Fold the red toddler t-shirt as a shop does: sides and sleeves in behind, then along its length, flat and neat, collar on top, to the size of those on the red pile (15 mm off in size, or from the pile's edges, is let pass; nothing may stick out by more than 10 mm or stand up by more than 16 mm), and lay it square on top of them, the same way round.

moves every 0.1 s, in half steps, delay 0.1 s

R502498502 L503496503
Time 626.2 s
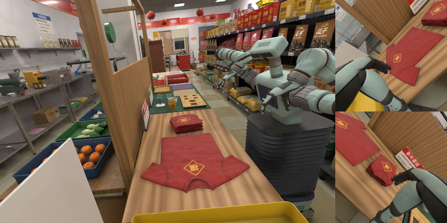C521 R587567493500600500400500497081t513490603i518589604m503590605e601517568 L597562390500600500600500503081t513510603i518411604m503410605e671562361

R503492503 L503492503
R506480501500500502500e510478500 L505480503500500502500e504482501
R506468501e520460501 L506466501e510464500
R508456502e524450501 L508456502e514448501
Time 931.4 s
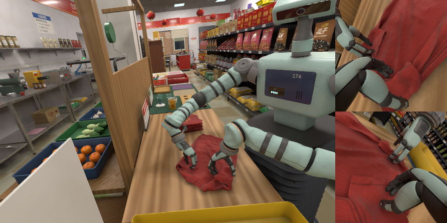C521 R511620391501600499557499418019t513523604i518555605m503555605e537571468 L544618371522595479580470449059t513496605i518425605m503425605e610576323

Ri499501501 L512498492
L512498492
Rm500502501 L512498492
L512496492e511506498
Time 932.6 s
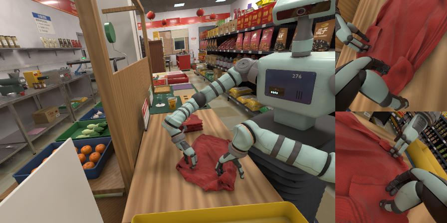C521 R511620391501600499557499418020t513523604i518555605m504555605e537571468 L549617367522595479580470449059t513496605i518424605m503424605e615577320

hold
L504498499
L507498495
L510498494
L514498493
L516498491502500498500
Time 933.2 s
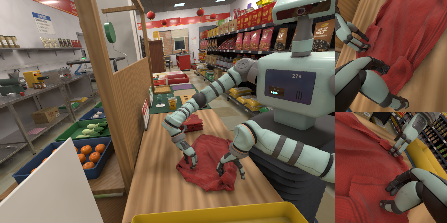C521 R511620391501600499557499418020t513523604i518556605m504555605e537571468 L551617366522595478580470449059t513496605i518424605m503424605e617578318

Rt499500501i500501501 L517498489
L517498489
Rm499502501 L517498489
L517498489
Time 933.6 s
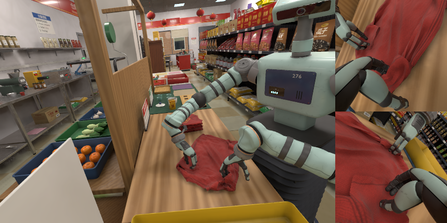C521 R512620391501600499557499418020t513523605i518556606m504556605e537571468 L554617365522595480580470448060t513496605i518424605m503423605e620578316

L517500488
Rt500500499 L517500489m500502501
Ri500500499 L517500489
Rm500501500 L517500488
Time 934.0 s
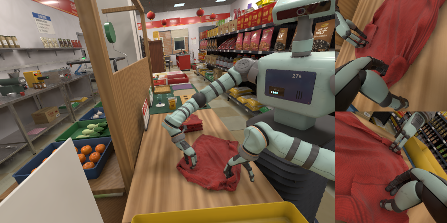C521 R512620391501600499557499418019t513524604i518556606m503556606e537571468 L558617362522595480580470448061t513497605i518422605m503423606e623577313

Rt500499500 L519500488i500504500
L517500488
Ri500499500 L515502489i500506501
Rt500499500m501501500 L512500494i500503501
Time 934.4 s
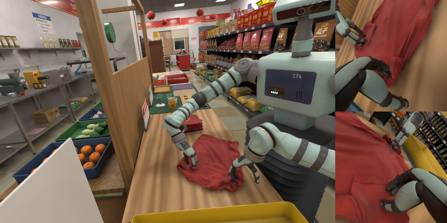C521 R512620391501600499557499418020t513524604i518556605m503556605e537571468 L561617360522595480580470448059t512497605i518425605m503425606e626577311

R502502502 L507498495i500499500m500500499
Rt500499500 L505498497
Rm500501501
Rt500503500i500498500
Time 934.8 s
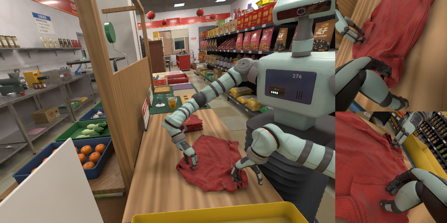C521 R512620391501600499557499418020t513524604i518556605m504556605e537571468 L562618359523595480580470448059t512497605i518425605m503425605e627577311

Rt501508498i500495499m500498500
Rt501513497i499492498m500496499 Lm500499500
Rt501510497
Rt500504499i500497499
Rt500499500
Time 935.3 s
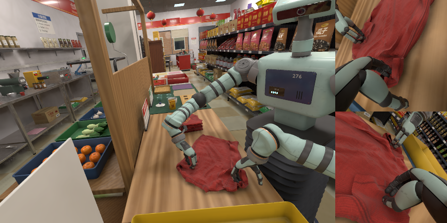C521 R512620391501600499557499418004t514534602i517549604m504552604e537572468 L562618359523595480580470448060t512497605i518424605m503424605e627577311

Rt500497502i500501501m500500501
Rt500496502i500502501m500501501
Rt500496502
Rm500500501
hold
hold
Rt499497501i500501501
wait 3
L504498501
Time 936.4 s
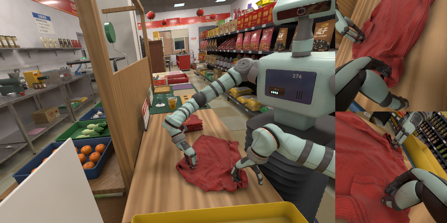C521 R512620391501600499557499418008t513530604i517550605m504552605e537571468 L562618359523595480580470448060t512497605i518424605m503424605e627577311

L507498497
L509496496
L512496494498498500500
L514498493
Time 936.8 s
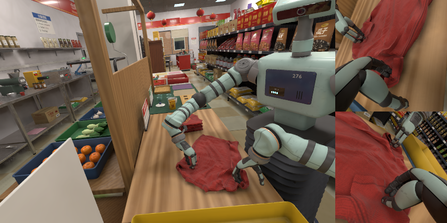C521 R512620391501600499557499418008t513530604i517550605m504552605e537571468 L564617358523595479581470449060t512497605i518424605m503424605e629577310

L514498491
L514498491
L514498491
L516498491
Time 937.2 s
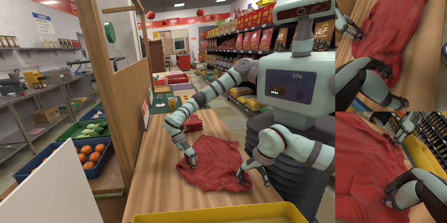C521 R512620391501600499557499418008t513530604i517550605m504552605e537571468 L567617356523595479581469449060t512497605i518424605m503424605e632576308

L516498493
L514498493
L514496491
L514496491
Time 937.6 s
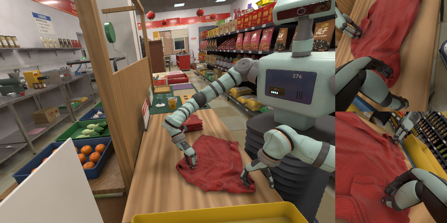C521 R512620391501600499557499418008t513530604i517550605m504552605e537571468 L570617354523595479581469449060t512497605i518424605m503424605e635576306

L514498491
L514498493
L513498495
L509498496
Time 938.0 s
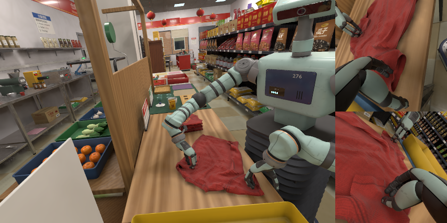C521 R512620391501600499557499418008t513530604i517550605m504552605e537571468 L573617352523595479581469449060t512497605i518424605m503424605e639575305

L507498495
hold
hold
hold
L500498502500500502500t500496500i500506500m500506500e503510505
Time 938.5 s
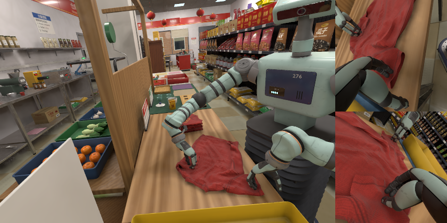C521 R512620391501600499557499418008t513530604i517550605m504552605e537571468 L574617352523595479581469449060t512497605i518424605m503424605e639575304

L500498502501498504500t500490500i500512500m500511500
L500498502503494507500t500490500i500512500m500512500
L498496502504492509500t500491500i500505500m500505500
L498498502504492509500t500497500i500503500m500504500
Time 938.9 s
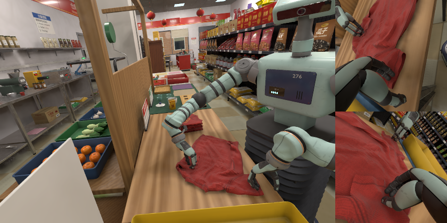C521 R512620391501600499557499418008t513530604i517550605m504552605e537572468 L573617352519596482584474452039t513487605i518436605m503435605e642577305

L498500502504492509500t500497500i500502500
L498500502506490510500i500503500m500501500
L498500502506488510500t501491498i500507499m500503499
L498500500506490510500t500499500i500500501m500501500
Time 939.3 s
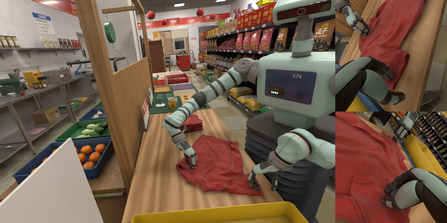C521 R512620391501600499557499418008t513530604i517550605m504552605e537572468 L572618352514598487589482458032t513483605i518439605m503437605e646580306

L498500500506490510500t500501500i500498500
L498502502506490510500
L498502502506490510500
L500502502506492510500
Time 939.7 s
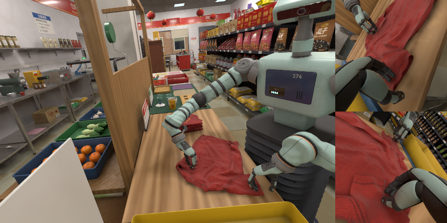C521 R512620391501600499557499418008t513530604i517550605m504552605e537572468 L571619352507599492593490464033t513483604i518438605m503438605e650582307

L502504500506496508500
L502504500507498506500
L502504500505498505500
hold
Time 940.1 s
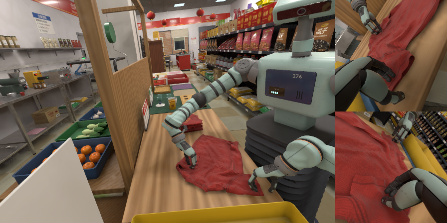C521 R512620391501600499557499418008t513530604i517550605m504552605e537572468 L571620352503600497594497466033t513484604i518438605m503438605e654584308

hold
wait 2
L498500502503502503500t500497500i500502500m500502500
L495502503505502505500t500495500i500504500m500504500
L493500505503500503500t500495500i500504500m500504500
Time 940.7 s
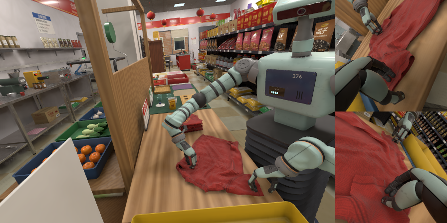C521 R512620391501600499557499418008t513530604i517550605m504552605e537572468 L571620352501600499594499465030t513482605i518439605m503439605e656584308

L490500506t500495500i500504500m500504500
Lt500496500i500504501m500504501
Lt500496500i500503501m500504501
Lt500496500i500504500m500504500
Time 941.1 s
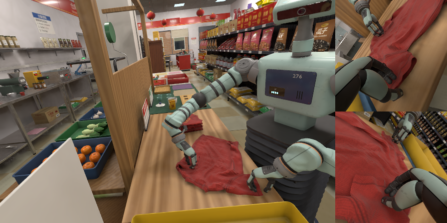C521 R512620391501600499557499418008t513530604i517550605m504552605e537572468 L569621353500600500594500465019t513477605i518445605m503445605e654585309

Lt500496500i500506500m500505500
Lt500496500i500506500m500505500
Lt500495500i500505500m500505500
Lt500495500i500506500m500505500
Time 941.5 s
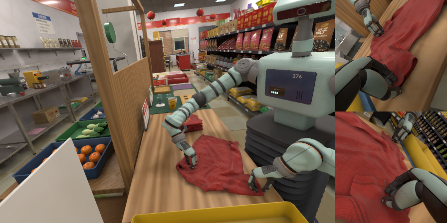C521 R512620391501600499557499418008t513530604i517550605m504552605e537572468 L569620353500600500594500465008t513472605i518451606m503451605e654585309

Lt500495500i500506500m500505500
Lt500495500i500507499m500505500
Lt500495500i500508498m500505500
Lt500494500i500507498m500505500
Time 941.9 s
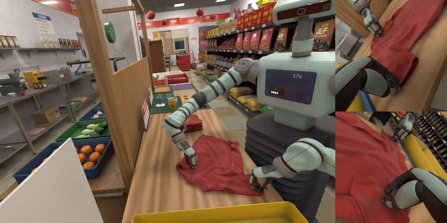C521 R512620391501600499557499418008t513530604i517550605m504552605e537572468 L569620353500600500594500465000t513468605i518456606m503456605e654585308

Lt500493499m500505499
Lt500492499i500501500m500501500
Lt501489496i499504498m500504498
Lt502481493i499509496m501507497
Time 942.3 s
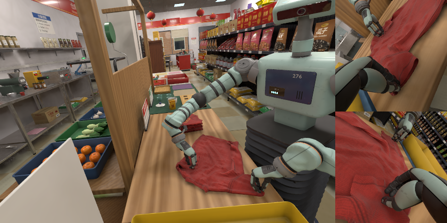C521 R512620391501600499557499418008t513530604i517550605m504552605e537572468 L569620353500600500594500465000t512466606i518459605m503458606e654585308

Lt503475490i498514494m501510496
hold
hold
hold
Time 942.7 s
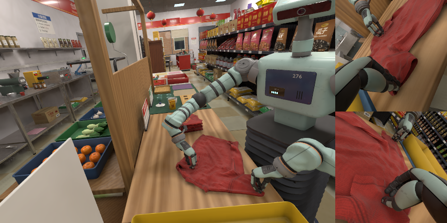C521 R512620391501600499557499418008t513530604i517550605m504552605e537572468 L569620353500600500594500465000t511464605i518462604m502460606e654585308

Lt504476491i498512494m503509496
hold
hold
L500500500t505476490
